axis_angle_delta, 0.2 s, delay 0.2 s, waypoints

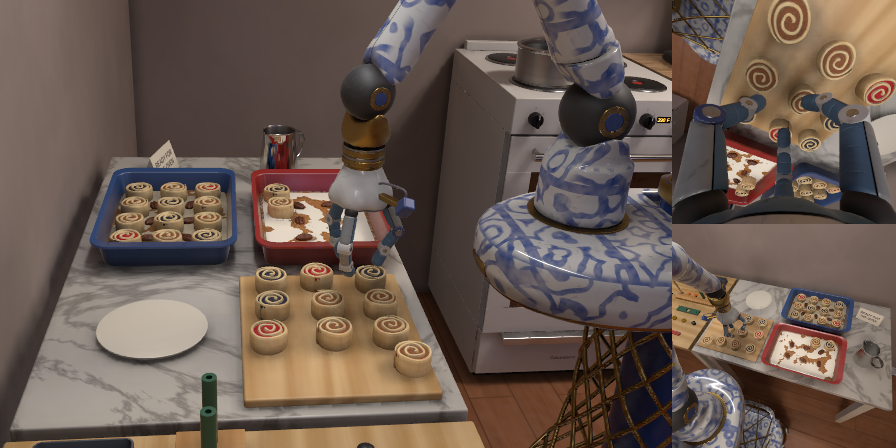R 431 74 108, 0 -1 -100, 100 4 0, 47, tips 0 -32 146, 27 15 146, -27 16 146. Base. Camera 626 1088 631, -14 -90 -41, -99 14 5

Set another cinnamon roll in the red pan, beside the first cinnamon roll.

position: -3.8 10.0 -0.2; rotation: 0.04 0.03 1.00 10.9; gripper: 5.4; thumb: 0.0 -0.4 0.0; index: 0.3 0.2 0.0; middle: -0.3 0.2 0.0
base: 0.0 0.0 0.0
